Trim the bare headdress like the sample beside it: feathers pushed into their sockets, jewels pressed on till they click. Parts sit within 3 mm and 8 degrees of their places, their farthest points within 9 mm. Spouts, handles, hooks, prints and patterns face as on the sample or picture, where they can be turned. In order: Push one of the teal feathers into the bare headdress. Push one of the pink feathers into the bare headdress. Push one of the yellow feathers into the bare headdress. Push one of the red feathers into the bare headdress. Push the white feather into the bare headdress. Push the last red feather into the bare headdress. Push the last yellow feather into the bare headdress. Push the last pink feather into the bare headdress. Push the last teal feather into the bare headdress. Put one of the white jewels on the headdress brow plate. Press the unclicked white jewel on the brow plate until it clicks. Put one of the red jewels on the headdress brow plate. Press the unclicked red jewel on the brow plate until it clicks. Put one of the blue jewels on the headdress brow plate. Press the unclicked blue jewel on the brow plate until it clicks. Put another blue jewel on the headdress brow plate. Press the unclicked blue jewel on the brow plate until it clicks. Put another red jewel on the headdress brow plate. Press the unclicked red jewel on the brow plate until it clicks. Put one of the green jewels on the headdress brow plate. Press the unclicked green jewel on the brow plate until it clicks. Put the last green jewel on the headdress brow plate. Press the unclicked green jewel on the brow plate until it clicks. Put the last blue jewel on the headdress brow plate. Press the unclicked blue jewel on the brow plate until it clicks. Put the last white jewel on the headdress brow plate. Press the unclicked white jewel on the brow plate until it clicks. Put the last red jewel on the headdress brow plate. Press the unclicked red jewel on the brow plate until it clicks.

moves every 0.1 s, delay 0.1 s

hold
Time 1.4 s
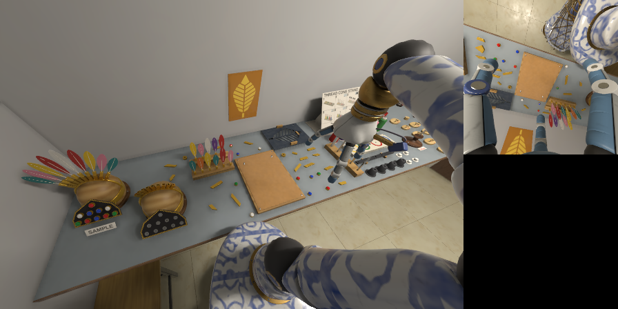C548 R575585326500600500401500489142t500418647i571541647m429541647e558534247

R500498500
R500494500e500494500
R500491500e500490500
R500494500e500493500
hold
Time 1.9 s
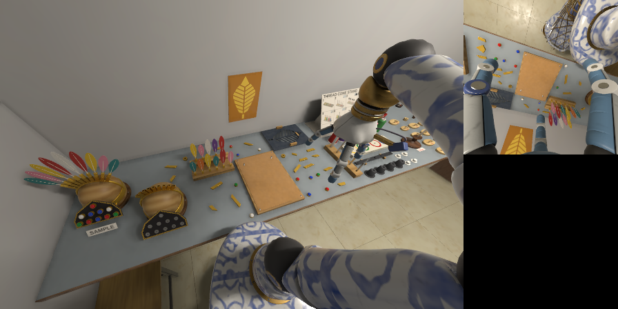C548 R575585326500600500401500489142t500418647i571541647m429541647e558534247

hold
R498500502500503500500t500504500i497498500m503498500
R496501505500506500500t500509500i492495500m508495500
R492502509500510500500t500512500i490494500m510494500
R489503512500514500500t500510500i491495500m509495500
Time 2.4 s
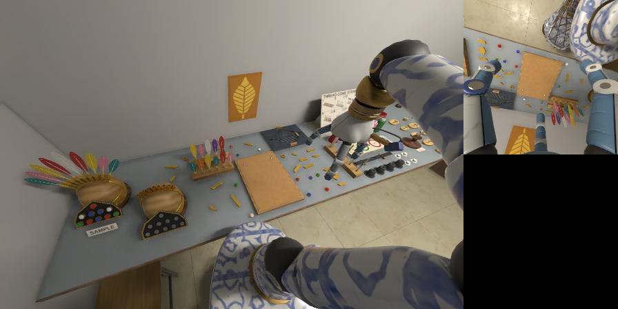C548 R574585327500600500400500496134t500425647i565537647m435537647e557533248

R487504514500516500500t500507500i491495500m509495500
R486506516500517500500t500505500i491495500m509495500
R486508516500517500500t500505500i491495500m509495500
R486509517501518500500t500506500i491495500m509495500
R486510517501518500500t500507500i491495500m509495500
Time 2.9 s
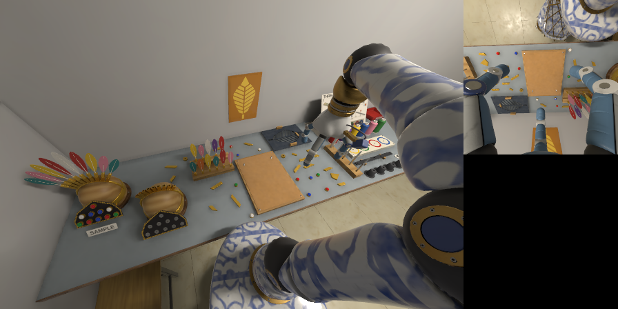C548 R567589335500600499404500527105t500437647i551529647m449529647e550530256

R485511518500517500500t500508500i491495500m509495500
R484511519500517500500t500508500i490494500m510494500
R484512520501517500500t500508500i490494500m510494500
R484513522501517500500t500508500i490494500m510494500
R484513523501518501500t500508500i489494500m511494500
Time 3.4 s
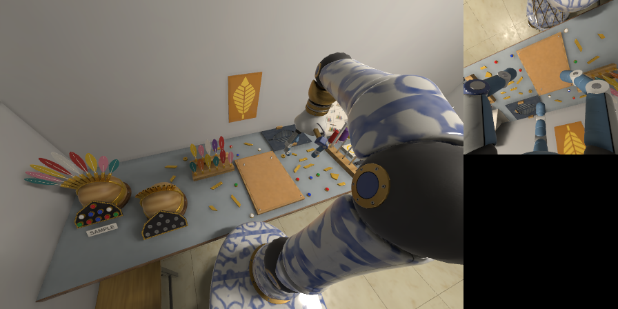C548 R558596346500600499419501558075t500449647i537521647m463521647e542529266

R482514524501518501500t500511500i489494500m511494500
R482514524501517500500t500512499i489494499m511494499
R480515526500517500500t500513499i495497499m505497499
R479516528500517500500t500513500i496498500m504498500
R478517528501517500500t500508500i499500500m501500500
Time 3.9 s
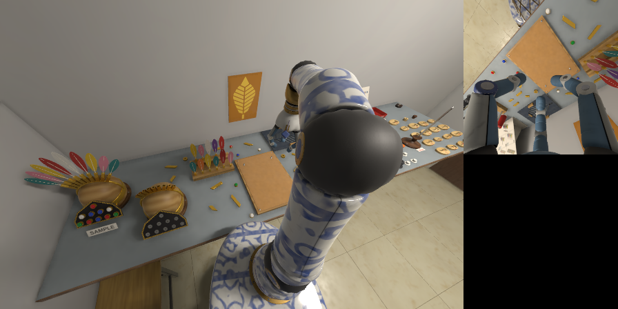C548 R548604360500600499443501582043t500466646i524514646m476514646e531530280

R477518528501518500500t500510497i484491494m516491494
R475519528501518501500t500502500i499499500m501499500e476512528
R473520530501517501500t500508498i491494496m509494496
R473520528501516500500t500499502i507503503m493503503
R476520525501515500500t500499501i505503502m495503502
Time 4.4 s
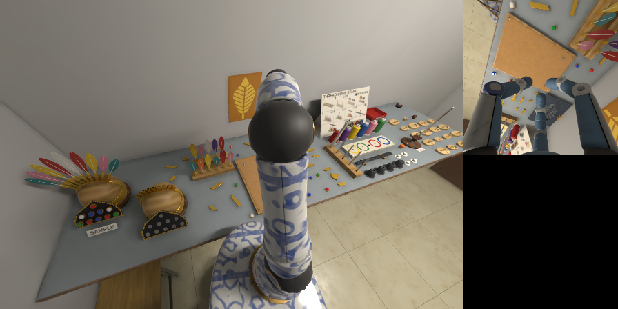C548 R534615376500600499474501597022t500478645i515509644m485509644e519536296

R482515518501511500500
R488509512501507500500
R494504505501503501500
hold
hold
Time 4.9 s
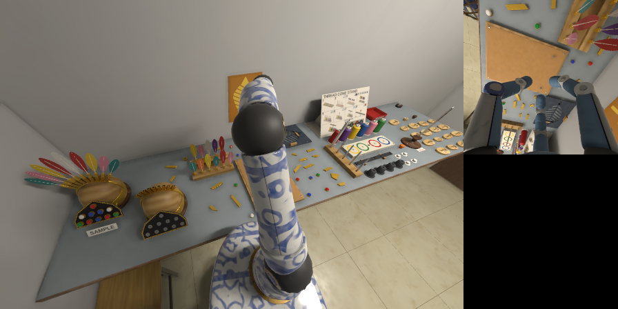C548 R527621383500600500489500599033t500475646i521512647m479512647e512542305

R500499500500500500500
hold
hold
B501506503
B502516509
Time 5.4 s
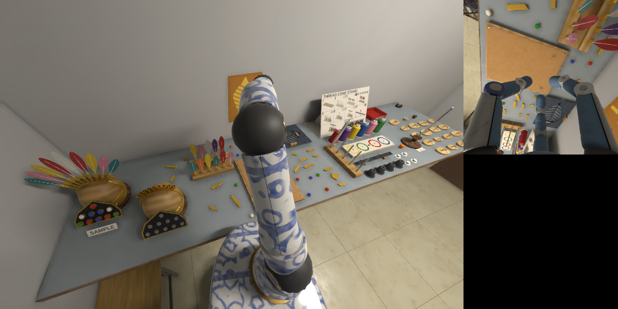C548 R526621383500600500489500599033t500475646i521512647m479512647e512542305

B504527516
B506536522
B506543526
B506548528
B507550529
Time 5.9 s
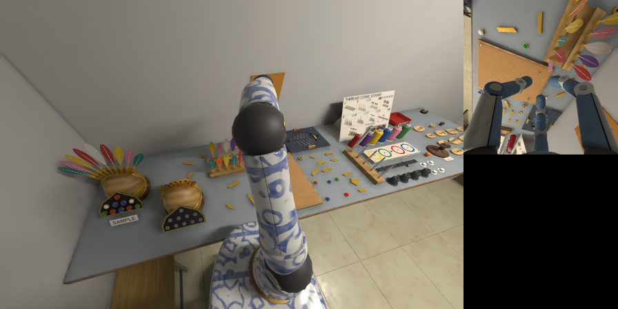C548 R526621383500600500489500599033t500475646i521512647m479512647e515542304

B507550530
B506546528
B506540524
B505533519
B504524513
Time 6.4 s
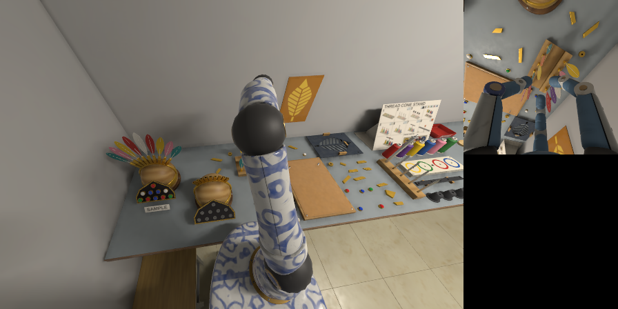C548 R527621383500600500489500599033t500475646i521512647m479512647e515542305

B502512507
hold
hold
hold
hold
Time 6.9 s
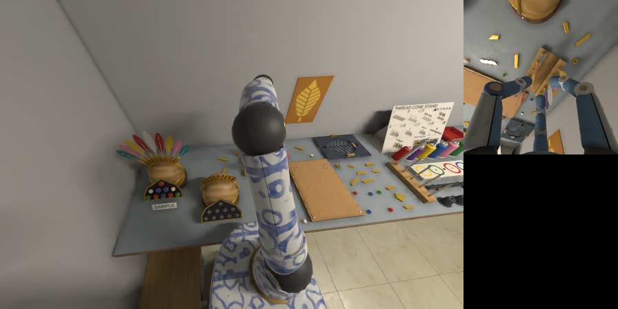C548 R526621383500600500489500599033t500475646i521512647m479512647e512542305

R499505500
R498511500
R495520501
R493528502
R493531502
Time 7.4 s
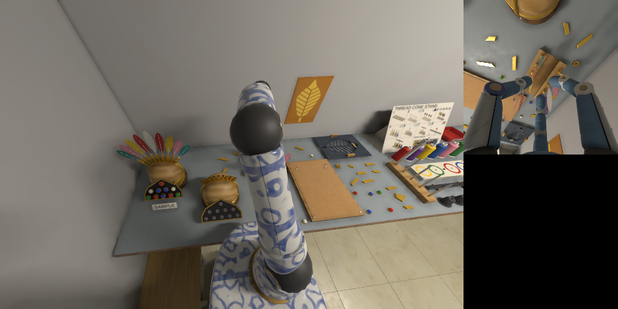C548 R525627384500600500489500599033t500475646i521512647m479512647e511543306

R494530501
R495522501
R497514501
hold
R500501500
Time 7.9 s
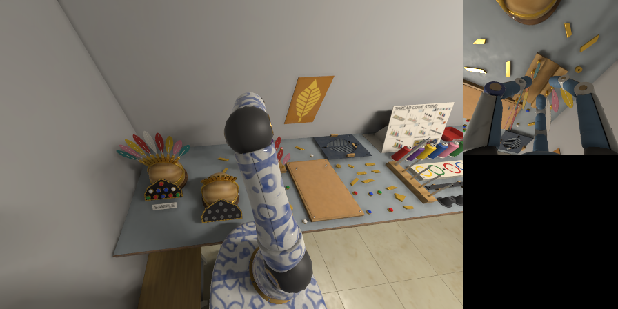C548 R522640384500600500489500599033t500475646i521512647m479512647e509547310

hold
hold
R501505500
R501511499
R502518500
R503524500
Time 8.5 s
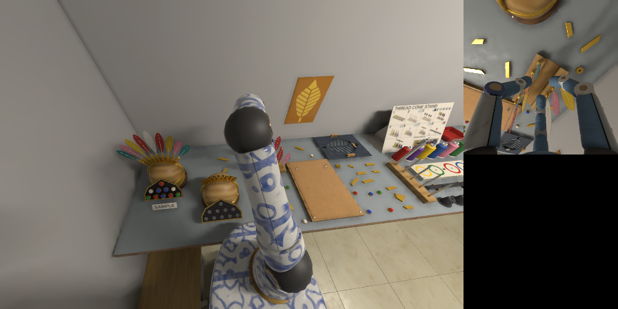C548 R523642384500600500489500599033t500475646i521512647m479512647e508547311

R503527500e495509509
R502526499e494510509
R501522499
R500516499
R500511498
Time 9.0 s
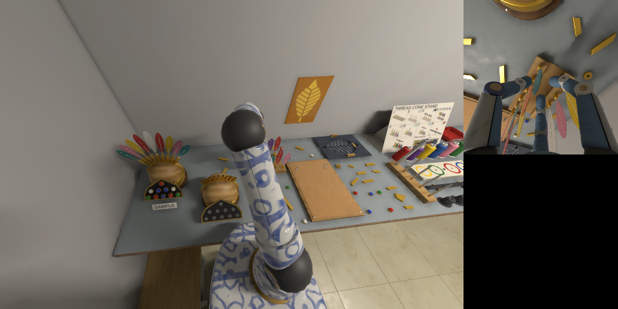C548 R524656384500600500489500599033t500475646i521512647m479512647e507552316

R500506498
hold
hold
hold
Rt500505500i496497500m504498500
hold
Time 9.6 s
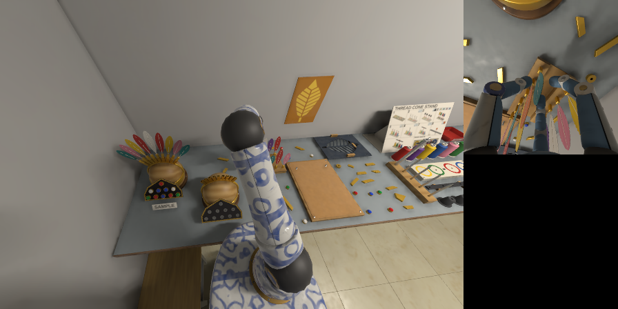C548 R524659383500600500489500599033t500475646i521512647m479512647e506553317

Rt500505500i496497500m504497500
Rt500505500i495498500m504497500
Rt500505500i495498500m504497500
Rt500505500i495498500m505498500
Rt500505500i495497500m505498500
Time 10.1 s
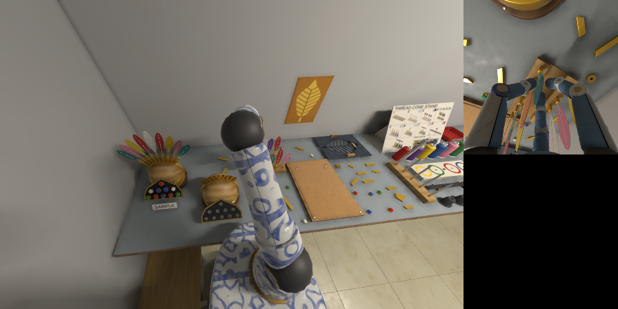C548 R524659383500600500489500599017t500484647i514508647m485508647e506553317

Rt500505500i495497500m505497500
Rt500505500i495497500m505497500
Rt500505500i495497500m505497500
Rt500500499i495497500m505497500
Rt500499499i500499499m506496499
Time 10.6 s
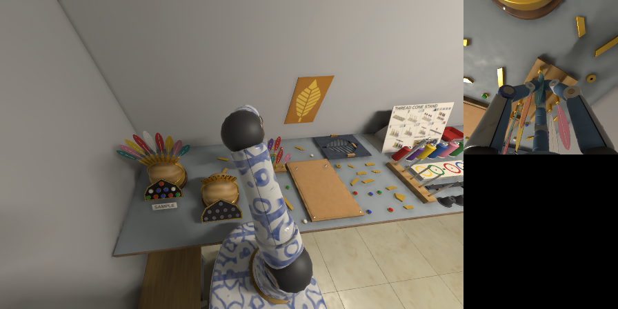C548 R524659383500600500489500599004t500490647i508505648m491506648e506553317

Rt500518490i479487484m521487484
Rt500534476i463478461m536479461
Rt500541463i456475440m542476439
Ri457475441m541475441
Rt500539465m540475442
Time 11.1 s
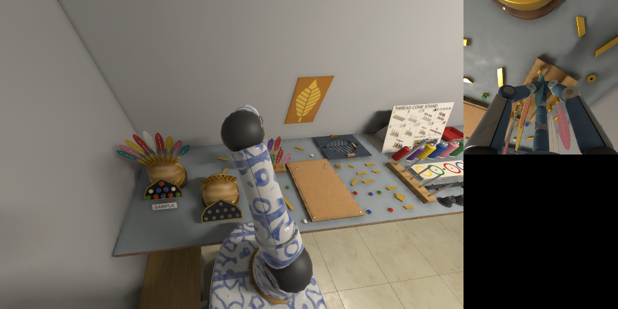C548 R524659383500600500489500599000t500493645i505504646m496504645e506553317

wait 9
R501499500
R501496500
R500490500
R500483499
R495476499500500499500
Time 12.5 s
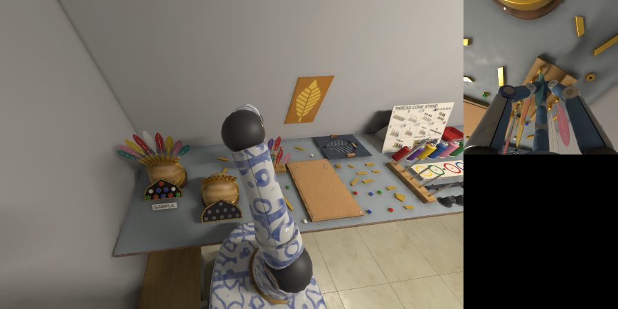C548 R524657383500600500489500599000t500493645i505504646m496504645e507552316

R487472498500500497500
R474473497500500494500
R461477495501500491500
R452481493501500489500
R449484490501500489500e467506480
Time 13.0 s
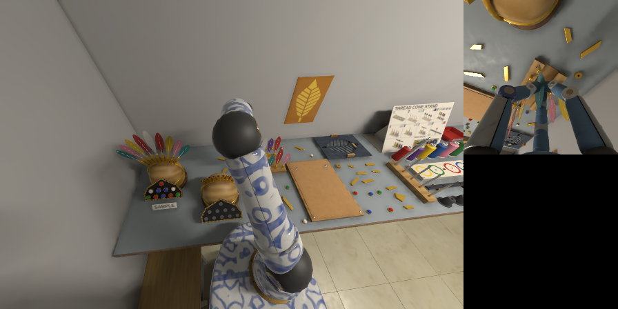C548 R513644382508600501489500599000t500493645i505504646m496504645e501548307

R449485488502500489500e467509480
R450485486502500489500
R451485483501500489500
R451486480501500489500
R452486478501500489500
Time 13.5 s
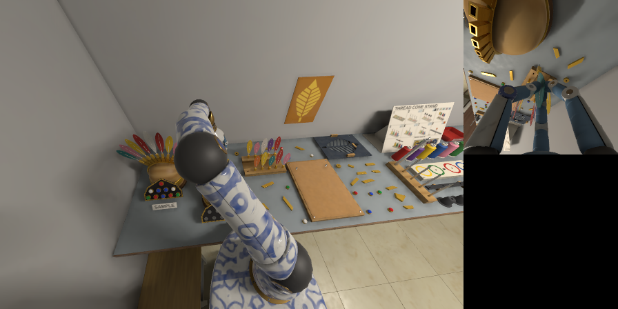C548 R486635375530595504489499599000t500493645i505504646m496504645e485552296

R454486475501500489500
R455486473501500490500
R456487471501500490500e477519486
R458488469501500490500e478521488
R459488468501500490500e480522492
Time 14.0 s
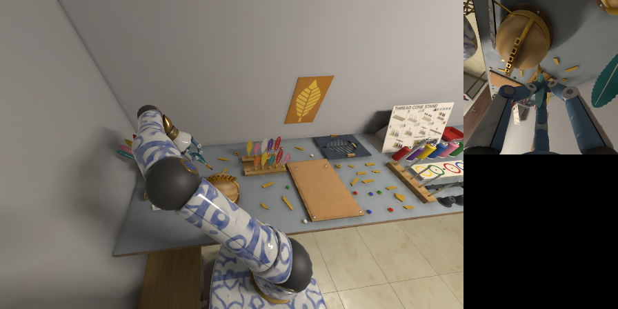C548 R460626361549587507488499599000t500493645i505504646m496504645e472561287

R463489469500500491500e482524496
R466491470500500492500
R475494477500500493500
R487498487500500496500
R495500495500501498500
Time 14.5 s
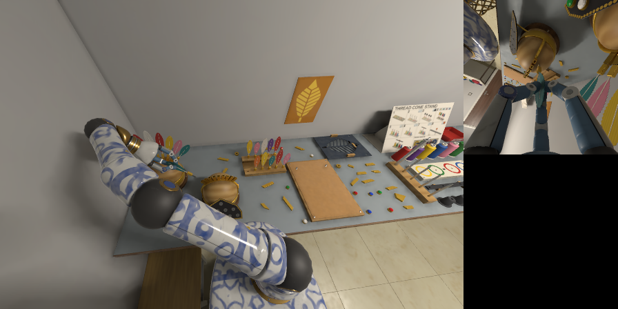C548 R441620344562578509487498599000t500493645i505504646m496504645e463573284

hold
hold
R501500500
hold
hold
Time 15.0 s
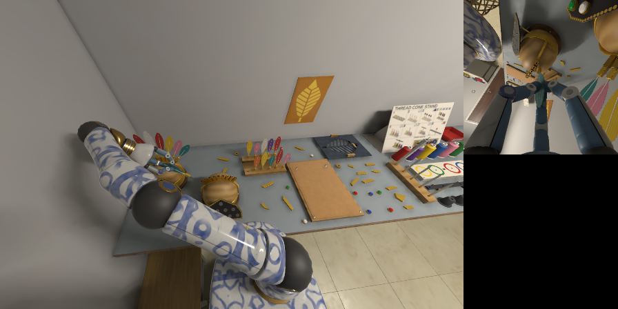C548 R440621343564576509488499599000t500493645i505504646m496504645e462575285

R504502500
R509505500
R514508499501499500500
R516510498502499500500
R513509498
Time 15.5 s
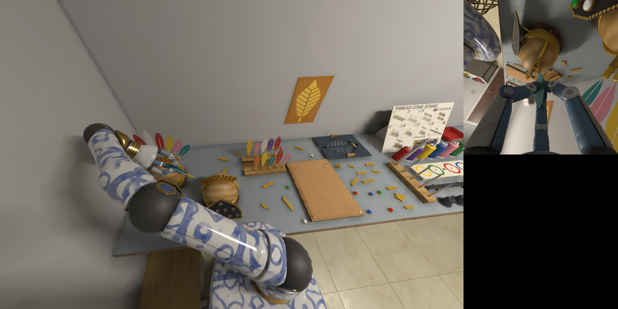C548 R443623343564576509488498599000t500493645i505504646m496504645e463572281

R509508500
R507508501
R506507501
R504505500
R504504500t500538466i458475442m540475443
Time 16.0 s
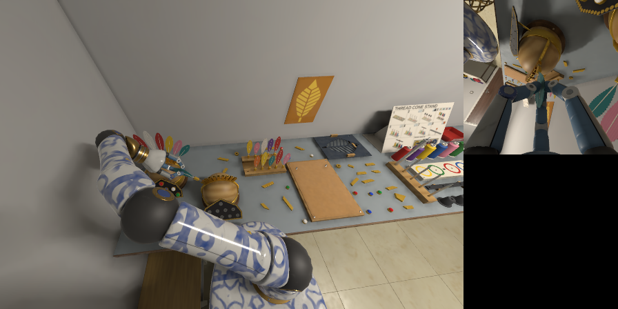C548 R449627343564576511487497599000t500493645i505504645m497504645e464568277

R504503501
hold
hold
hold
R503503501
hold
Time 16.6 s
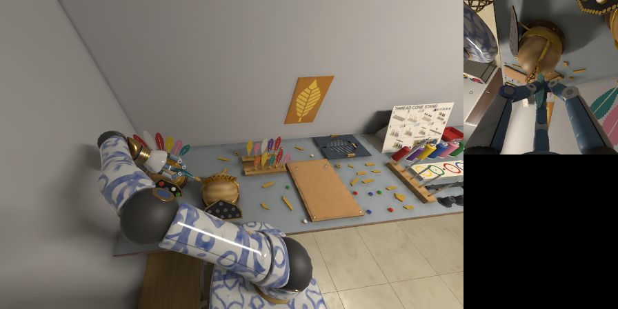C548 R449628343564576511487497599000t500493645i505504645m497504645e464568277

R503503500
R504503500
hold
R503502501
R502502501
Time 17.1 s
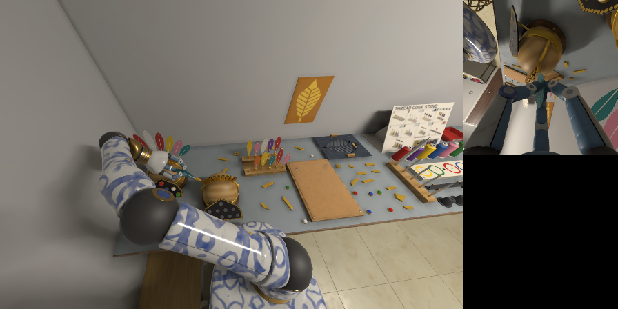C548 R450629343564576511487497599000t500493645i505504645m497504645e464568276

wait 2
R503503501
R505505501
R507507501
R507507501
R507507501
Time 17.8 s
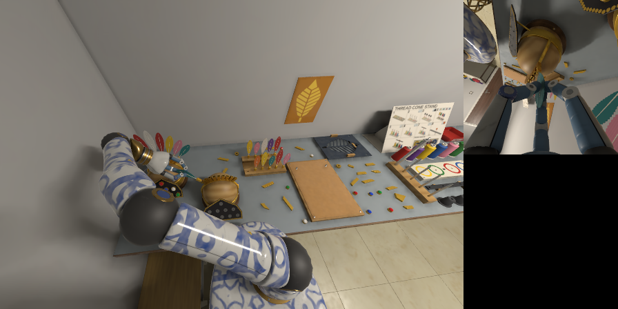C548 R451630343564576511487497599000t500493645i505504645m497504645e464568276

R507506501
R507506502
hold
hold
R505506502t500530476i463478460m535478460
R505504502t500511494i485491490m515491490
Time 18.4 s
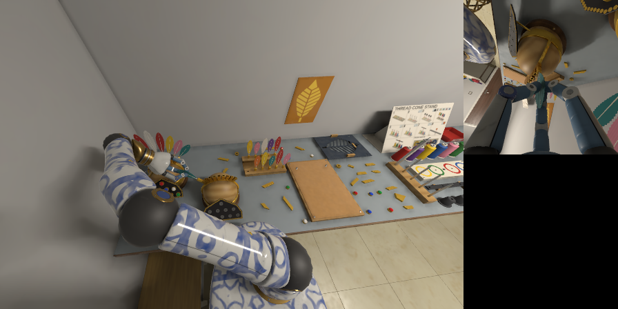C548 R452631343564576511487496599000t500493644i505504645m497504645e465567276

R504503501t500499500i500500501m500500501
R502501501t500499500i501500500m499500500
R501500501t500499500i501500499m499500499
R499498500t500499499m499500498
R498497500t500495500i505502499m495502499
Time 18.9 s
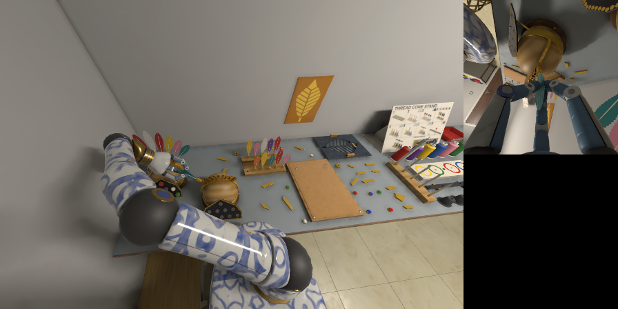C548 R452631343564576510487497599003t500490645i508506647m494506647e464568276

R497496500t500486500i510505500m487506500
R491489499t500484501i512506501m484507501
R486480498t500490501m489505501
R488474500500500501500t500497501
R497470503500500502500i503501500
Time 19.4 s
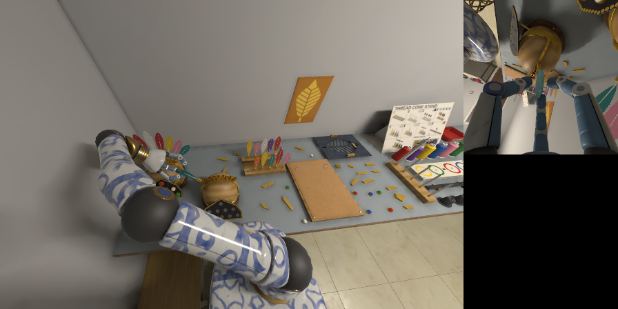C548 R448626343564576511487497599031t500475646i519511647m480512646e464568278

R515471509499500504500m499500500
R532473513499500506500
R543477515499500506500e525468493
R548482516499500506500e527469494
R550487518499500507500e530470498
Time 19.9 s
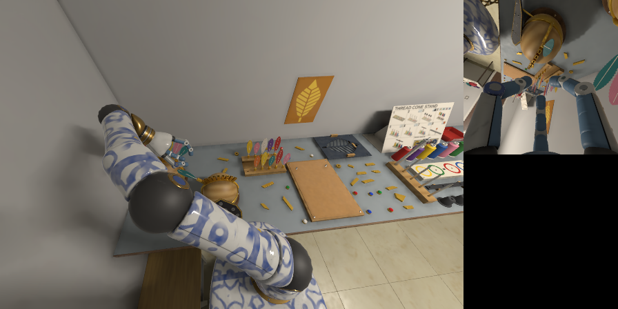C548 R458611348557582510487497599034t500475646i522512647m478513646e473557278

R552491519499500508500e532473501
R554494519499500507500
R552497518499500507500
R551499518499500507500
R552500518499500507500
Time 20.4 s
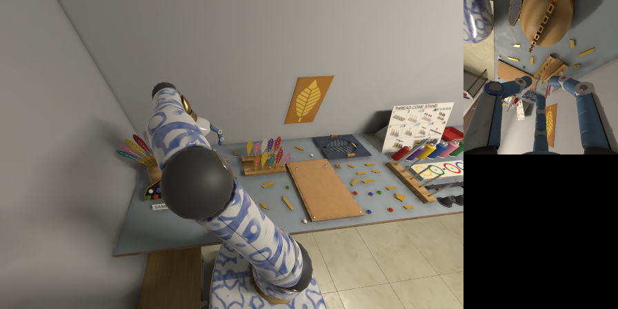C548 R486607358544589507488498599034t500475646i522512647m478513646e491542279

R552503518499500507500
R552505519499500507500e520493511
R551507519499500507500e517496513
R550509518499500508500e517498516
R551511517499500507500
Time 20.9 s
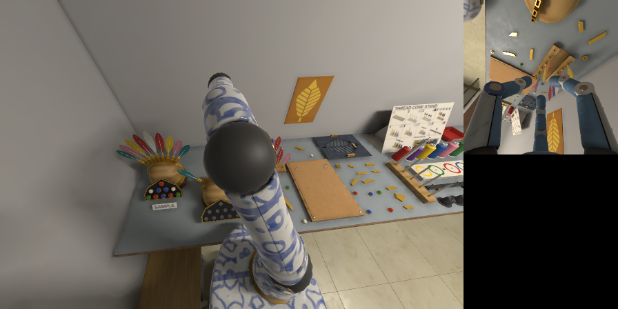C548 R515609368531595505489499599034t500475646i522512647m478513646e504537285

R550513517499500507500
R550515518499500507500
R549517518500500507500
R549519517500500507500
R547520517500500506500
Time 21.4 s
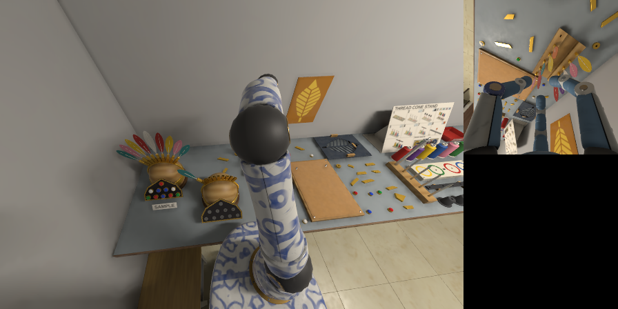C548 R542617378517599502489500599034t500475646i522512647m478513646e512539299

R546525516499500506500
R545528515499500506500e520520536
R541529515500500506500
R536529513500500505500
R527523509500500504500
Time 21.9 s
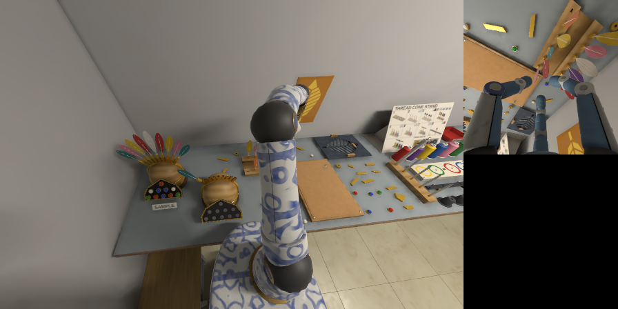C548 R567632387504600500489500599034t500475646i522512647m478513646e524549318

R516514506
R507506503
hold
R500500500
hold
hold
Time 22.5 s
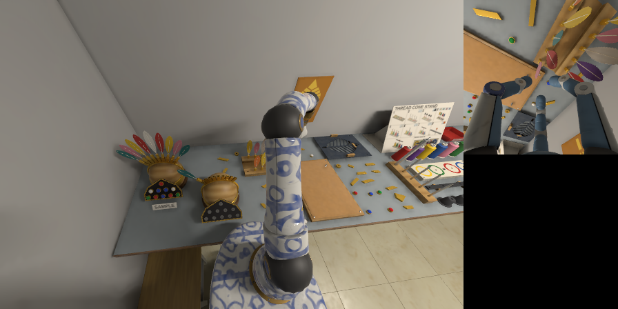C548 R575639390501600500489500599034t500475646i522512647m478513646e530555325

R500504500
R501509500
R501517501
R501522501
R501524501
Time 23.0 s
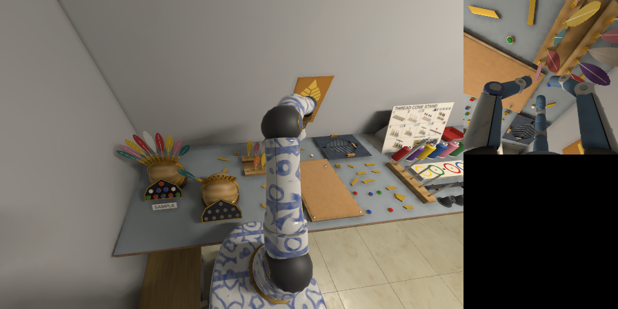C548 R576645390501600500489500599034t500475646i522512647m478513646e530556326

R501523500
R500520499500500501500
R500515498
R500510498
R500505499e497503502
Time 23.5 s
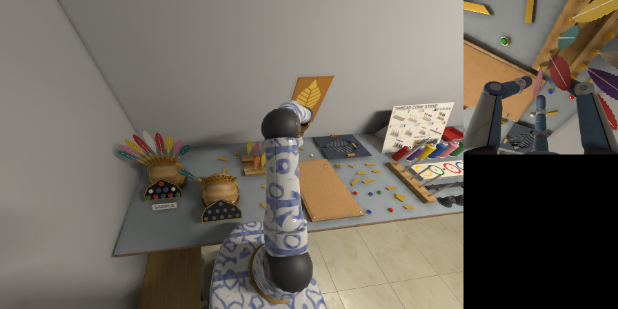C548 R576655390500600500489500599034t500475646i522512647m478513646e531560329

R500502500
hold
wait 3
Rt500505500i496498500m504498500
hold
Rt500505500i496498500m504497500
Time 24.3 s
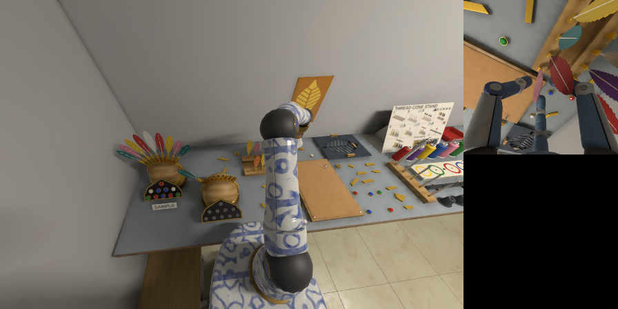C548 R576656390500600500489500599033t500476646i521512647m479513646e531560330

Rt500505500i495498500m504497500
Rt500505500i496498500m504497500
Rt500505500i495497500m504498500
Rt500505500i495497500m504498500
Rt500505500i495497500m504498500
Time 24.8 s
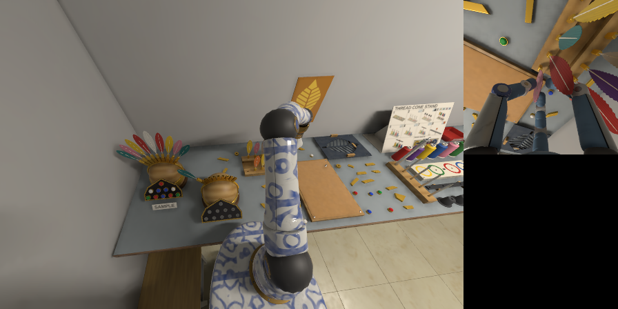C548 R576656390500600500489500599017t500485646i515509647m485509647e531560330

Rt500505500i495497500m504498500
Rt500505500i495497500m504497500
Rt500505500i495497500m505497500
Rt500499500i499499500m505497500
Ri500499499m506497499
